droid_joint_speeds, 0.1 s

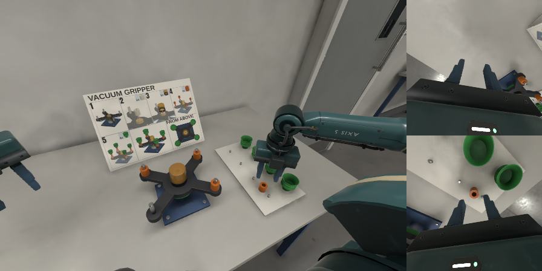R joints 70 88 -78 127 -95 85 80, 323 -363 82, -1 0 -100, -65 -76 0, 42. L joints 101 52 -88 106 -81 98 -96, 440 233 203, 0 0 -100, 50 -87 0, 44. Torso joints 352. Base. Camera 108 -36 494, 73 -33 -60, -42 -91 0

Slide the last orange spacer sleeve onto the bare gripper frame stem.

[-0.23, -0.05, -0.15, -0.03, -0.26, -0.29, 0.06, 0.62, 0.00, 0.01, 0.00, 0.01, 0.00, 0.00, 0.00, 0.60, 0.000, 0.000, 0.000, 0.00]
